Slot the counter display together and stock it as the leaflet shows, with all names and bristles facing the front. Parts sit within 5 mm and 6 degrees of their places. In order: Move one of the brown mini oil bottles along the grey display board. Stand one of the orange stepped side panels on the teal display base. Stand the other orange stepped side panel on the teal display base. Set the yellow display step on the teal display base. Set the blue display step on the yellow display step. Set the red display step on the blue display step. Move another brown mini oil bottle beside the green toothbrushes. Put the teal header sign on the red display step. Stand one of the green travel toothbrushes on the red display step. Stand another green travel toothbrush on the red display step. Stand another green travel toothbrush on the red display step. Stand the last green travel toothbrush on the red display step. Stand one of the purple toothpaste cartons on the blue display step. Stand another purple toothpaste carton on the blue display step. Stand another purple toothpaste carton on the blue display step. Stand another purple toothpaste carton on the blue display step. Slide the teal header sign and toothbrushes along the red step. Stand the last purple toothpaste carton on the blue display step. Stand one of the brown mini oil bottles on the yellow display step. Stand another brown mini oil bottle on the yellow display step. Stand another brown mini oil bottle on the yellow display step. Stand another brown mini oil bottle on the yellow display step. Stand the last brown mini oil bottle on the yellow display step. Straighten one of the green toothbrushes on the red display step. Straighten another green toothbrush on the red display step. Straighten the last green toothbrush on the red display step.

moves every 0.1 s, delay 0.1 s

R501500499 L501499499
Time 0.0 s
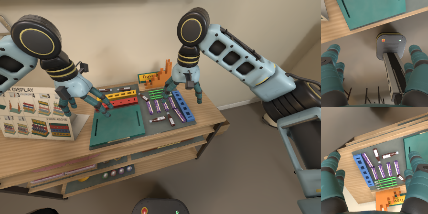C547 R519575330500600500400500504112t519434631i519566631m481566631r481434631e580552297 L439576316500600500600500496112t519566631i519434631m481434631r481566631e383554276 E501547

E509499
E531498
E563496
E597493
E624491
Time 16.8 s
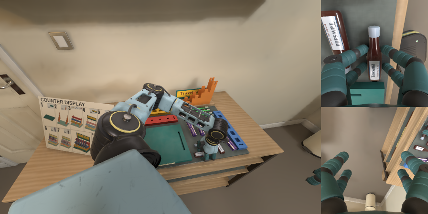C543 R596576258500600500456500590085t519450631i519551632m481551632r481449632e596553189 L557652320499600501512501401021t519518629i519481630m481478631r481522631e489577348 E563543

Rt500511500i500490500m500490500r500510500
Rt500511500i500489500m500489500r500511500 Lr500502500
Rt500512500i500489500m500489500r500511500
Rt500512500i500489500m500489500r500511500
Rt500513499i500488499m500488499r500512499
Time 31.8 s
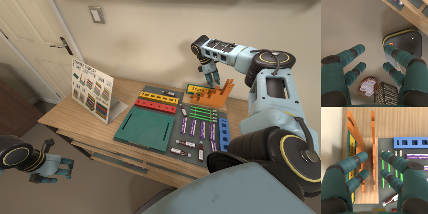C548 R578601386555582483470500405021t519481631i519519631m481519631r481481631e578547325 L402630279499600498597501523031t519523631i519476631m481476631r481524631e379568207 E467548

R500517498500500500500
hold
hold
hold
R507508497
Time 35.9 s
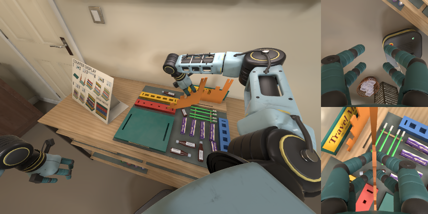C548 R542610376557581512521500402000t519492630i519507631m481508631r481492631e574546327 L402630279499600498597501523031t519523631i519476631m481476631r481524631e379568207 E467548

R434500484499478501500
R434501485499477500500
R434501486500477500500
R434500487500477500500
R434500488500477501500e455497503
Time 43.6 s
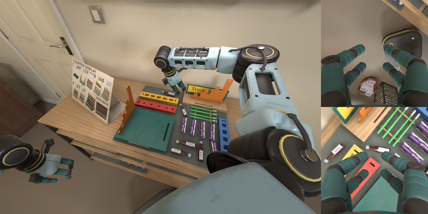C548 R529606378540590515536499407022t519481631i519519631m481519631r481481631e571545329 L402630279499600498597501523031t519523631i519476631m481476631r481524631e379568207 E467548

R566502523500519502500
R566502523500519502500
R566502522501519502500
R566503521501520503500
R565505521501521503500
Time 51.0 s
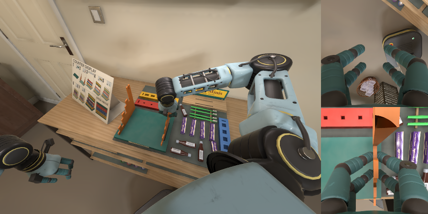C548 R511618346513594533595497470000t519493630i519509631m481508631r481493630e579549326 L402630279499600498597501523031t519523631i519476631m481476631r481524631e379568207 E467548

hold
R501500500
R502503500
R502505500499500500500
R501506500
R501507500
R501507499e498498501
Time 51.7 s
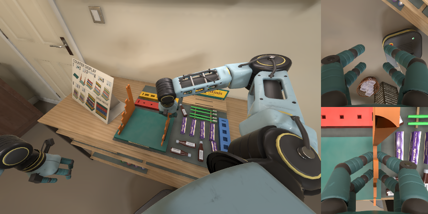C548 R511619346513594532595497470000t519493630i519509631m481508631r481493630e579550326 L402630279499600498597501523031t519523631i519476631m481476631r481524631e379568207 E467548

R500508499
R500509499
R500509499
hold
hold
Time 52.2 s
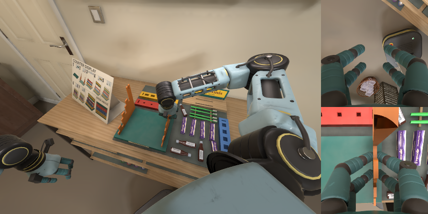C548 R511623346513594532595497470000t519493630i519509631m481508631r481493630e578549326 L402630279499600498597501523031t519523631i519476631m481476631r481524631e379568207 E467548

hold
R501501499t500511495i500479489m500480490r500519490
Rt499500500i500499500m500501500r500501500
Rt500498500i500502500m500502500r500498500
Rt500496500i500504500m500504500r500496500
Rt500490500i500509500m500509500r500490500
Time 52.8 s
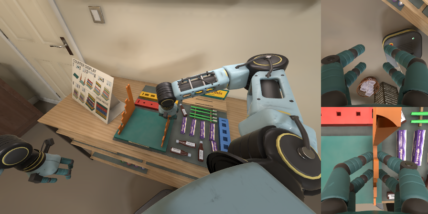C548 R512623346513594532595497470004t518491631i519511632m481511631r481491631e578550326 L402630279499600498597501523031t519523631i519476631m481476631r481524631e379568207 E467548

Rt500489500i500510499m500510500r500489500
R500499499t500493500i500507499m500507500r500492500
Ri500502500m500503500r500497500
hold
hold
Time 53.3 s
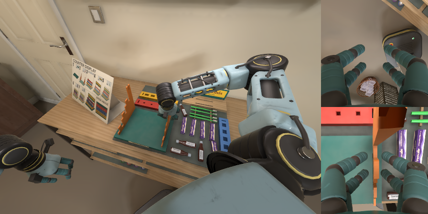C548 R511624346513594532595497470022t518481631i519519631m481520631r481481631e578550326 L402630279499600498597501523031t519523631i519476631m481476631r481524631e379568207 E467548

hold
hold
R500494497
R499485494
R497476491
R497470489
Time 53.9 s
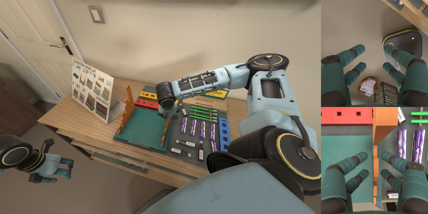C548 R511622345513594532595497470022t518481631i519519631m481520631r481481631e578549326 L402630279499600498597501523031t519523631i519476631m481476631r481524631e379568207 E467548

R496467489
R496467488
R496469489
R497474490
R498481493
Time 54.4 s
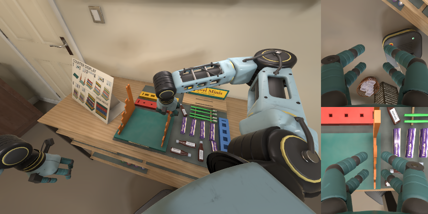C548 R509608341513594532595498470022t518481631i519519631m481520631r481481631e578546325 L402630279499600498597501523031t519523631i519476631m481476631r481524631e379568207 E467548

hold
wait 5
R501500499
hold
hold
B502502498
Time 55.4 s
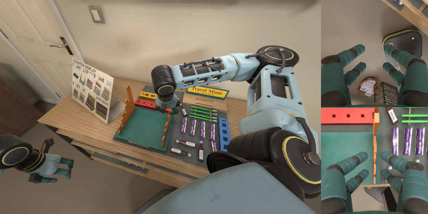C548 R509604339513594531595497470022t518481631i519519631m481520631r481481631e578544326 L402630279499600498597501523031t519523631i519476631m481476631r481524631e379568207 E467548

B509510492
B519521482
R497500500 B529530474
B537537468
B541542464
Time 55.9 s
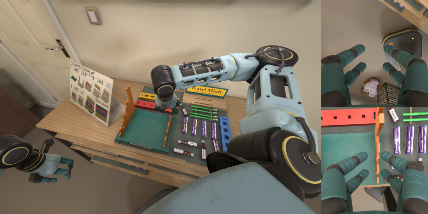C548 R508604340513594532595497470022t518481631i519519631m481520631r481481631e574544326 L401630279499600498597501523031t519523631i519476631m481476631r481524631e375568210 E467548

B543544461
B541542463
B536537467
B529529474
B520520482
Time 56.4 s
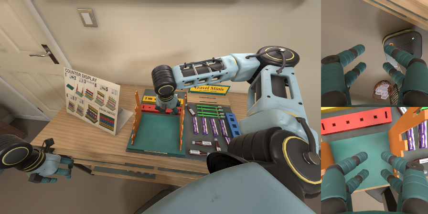C548 R509604339513594531595497470022t518481631i519519631m481520631r481481631e579544325 L402630279500600498597501523031t519523631i519476631m481476631r481524631e380568207 E467548

B509510491
hold
hold
hold
hold
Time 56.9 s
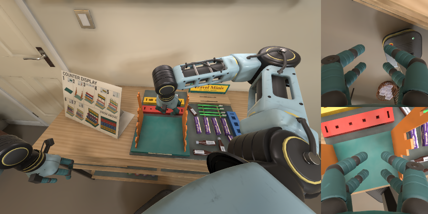C548 R509604339513594532595497470022t518481631i519519631m481520631r481481631e578544325 L402629279499600498597501523031t519523631i519476631m481476631r481524631e379568207 E467548

hold
hold
hold
hold
hold
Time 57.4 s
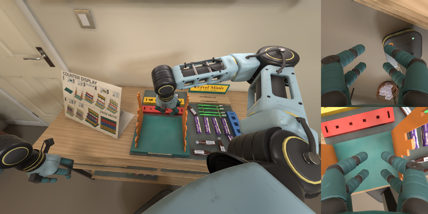C548 R509604339513594531595497470022t518481631i519519631m481520631r481481631e578544325 L402630279499600498597501523031t519523631i519476631m481476631r481524631e379568207 E467548

hold
R499499503499505500500t500496501i500504500m500503500r500496500
R499498506498510501500t500484501i500516500m500515500r500484500
R499501513497516502500t500479500i500521500m500520500r500479500
R498505519496519503500
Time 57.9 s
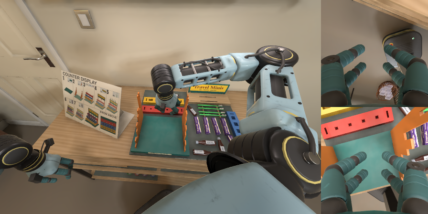C548 R509604340514594530594497465030t518476631i519523632m481523631r481477631e577544326 L402630279499600498597501523031t519523631i519476631m481476631r481524631e379568207 E467548

R498511526496521503500
R498516531495522504500
R499520535496522504500
R499522537496523504500
R499523539497523505500
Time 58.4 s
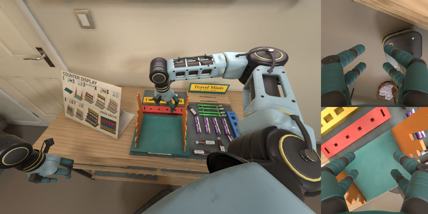C548 R508610353517597517576497436064t518460631i519540631m481539631r481460631e572547328 L402630279499600498597501523031t519523631i519476631m481476631r481524631e379568207 E467548

R499523541498523505500
R499523541498522505500e481506507
R499523541498522505500
R499522541499522506500
R499521541499523506500
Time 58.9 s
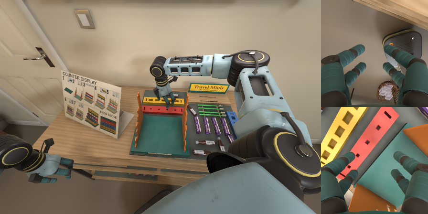C548 R508619369515599506553497415064t518460631i519540631m481540631r481460631e566549331 L402630279499600498597501523031t519523631i519476631m481476631r481524631e379568207 E467548

R499520540500523506500
R499519538500523506500
R499519536501522506500
R499519533501522506500
R499520529501522506500
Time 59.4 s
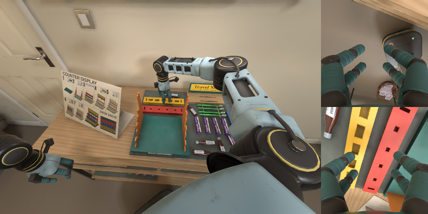C548 R507628386508600500522498402064t518460631i519540631m481540631r481460631e556555333 L402630279499600498597501523031t519523631i519476631m481476631r481524631e379568206 E467548

R499520524502520506500
R500518518502517505500
R500514511502512503500
R501509506501508502500
hold
